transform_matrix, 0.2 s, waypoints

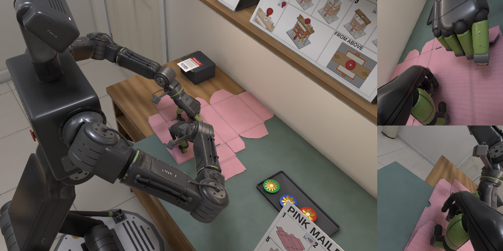R 371 -18 817, 0 14 -99, -1 99 14, 17, tips 18 26 105, 17 73 107, 6 44 74, -10 40 66, -21 39 60. L 468 66 798, 2 0 -100, -51 86 -1, 21, tips 16 -22 106, 17 -71 107, 6 -44 74, -10 -40 66, -21 -39 59. Base. Camera -71 -857 1893, 35 60 -72, 86 -51 -1
right matrix: -1.000 -0.009 -0.004 0.371 -0.010 0.990 0.142 -0.018 0.002 0.142 -0.990 0.817; gripper: 0.017; thumb: 0.018 0.026 0.105; index: 0.017 0.073 0.107; middle: 0.006 0.044 0.074; ring: -0.010 0.040 0.066; little: -0.021 0.039 0.060
left matrix: -0.858 -0.514 0.015 0.468 -0.514 0.858 0.000 0.066 -0.013 -0.008 -1.000 0.798; gripper: 0.021; thumb: 0.016 -0.022 0.106; index: 0.017 -0.071 0.107; middle: 0.006 -0.044 0.074; ring: -0.010 -0.040 0.066; little: -0.021 -0.039 0.059
base: 0.000 0.000 0.000

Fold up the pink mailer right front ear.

right matrix: -1.000 -0.009 0.000 0.372 -0.009 0.989 0.146 -0.012 -0.001 0.146 -0.989 0.803; gripper: 0.021; thumb: 0.017 0.022 0.107
left matrix: -0.858 -0.514 0.006 0.465 -0.514 0.858 0.010 0.068 -0.011 0.005 -1.000 0.785; gripper: 0.026; thumb: 0.017 -0.020 0.108; index: 0.015 -0.081 0.112; little: -0.022 -0.039 0.060
base: 0.000 0.000 -0.001
